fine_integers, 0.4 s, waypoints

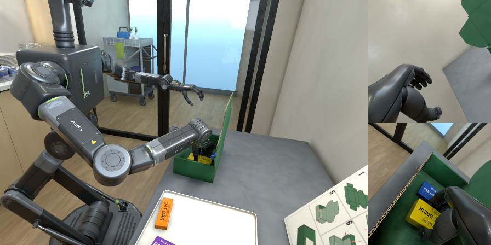R 527 -67 34, 0 0 -100, 31 95 0, 43, tips 15 16 124, 21 74 126, 4 74 125, -12 74 122, -28 73 109. L 528 359 147, 59 -19 -79, -75 25 -62, 54, tips 15 -12 124, 21 -81 125, 4 -82 125, -12 -82 122, -28 -84 109. Base. Camera 450 -799 557, 1 90 -43, 100 1 5
52660,-6689,3371,-4899,-30995,16,4258,1450,1632,12438,2094,7381,12561,411,7400,12533,-1236,7407,12160,-2765,7312,10919,52758,35895,14669,-15529,21494,-7367,5417,1517,-1228,12413,2100,-8099,12485,417,-8191,12488,-1240,-8177,12172,-2757,-8398,10918,0,0,0

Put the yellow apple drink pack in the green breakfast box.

52631,-6759,2363,-4922,-31033,4,2864,1450,2230,12438,2094,7079,12561,411,7197,12531,-1236,7306,12159,-2706,7131,10912,52750,35936,14643,-15528,21493,-7361,5444,1517,-1267,12421,2098,-8118,12486,415,-8147,12485,-1241,-8159,12170,-2760,-8401,10916,6,16,2
